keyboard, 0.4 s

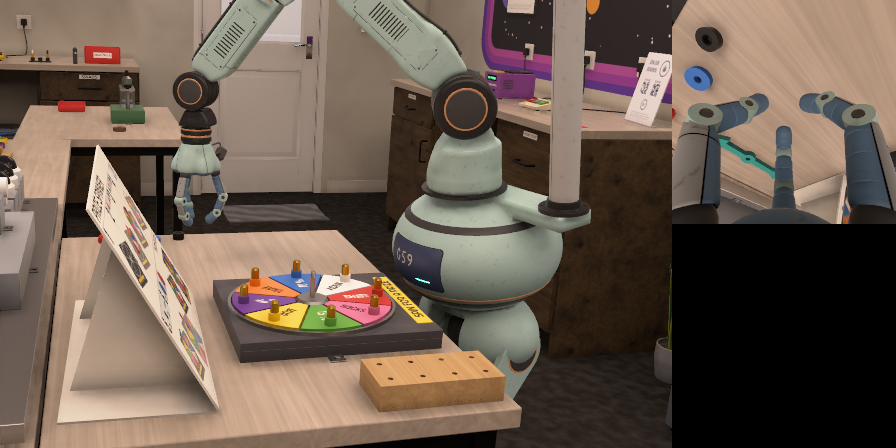R -261 425 1611, 0 100 -1, 58 -1 -81, 35, tips 0 -26 146, 22 13 146, -22 12 147. Base. Camera 500, 1 26 97, 100 -5 0

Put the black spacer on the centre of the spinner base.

> a43 f18 w77 e1
